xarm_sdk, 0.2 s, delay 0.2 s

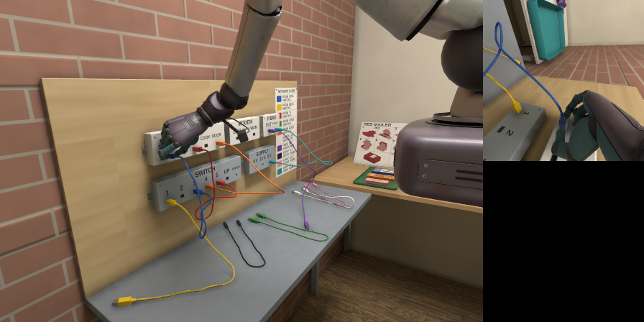R 687 120 1119, 74 4 -67, -9 100 -3, 12, tips 19 28 107, 18 64 108, 7 45 64, -10 42 57, -22 41 52. Base. Camera 80 569 1278, 61 -76 -24, -78 -62 -4
arm.set_servo_cartesian([686.8, 119.9, 1118.9, -177.4, 48.0, -173.0])
arm.set_gripper_position(106)
arm.move_thumb(18.9, 27.6, 106.8)
arm.move_index(17.9, 64.5, 108.0)
arm.move_middle(6.6, 44.7, 63.6)
arm.move_ring(-10.4, 42.5, 56.5)
arm.move_little(-22.0, 41.4, 51.7)
base.move(0.0, 0.0, 0.0)

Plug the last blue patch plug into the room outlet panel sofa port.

arm.set_servo_cartesian([662.5, 119.0, 1117.6, -180.0, 48.0, -179.7])
arm.set_gripper_position(123)
arm.move_thumb(17.1, 26.0, 106.9)
arm.move_index(17.0, 67.7, 108.4)
arm.move_middle(6.6, 43.8, 72.8)
arm.move_ring(-10.3, 42.2, 63.4)
arm.move_little(-22.0, 40.2, 57.8)
base.move(-0.2, 0.0, 0.0)
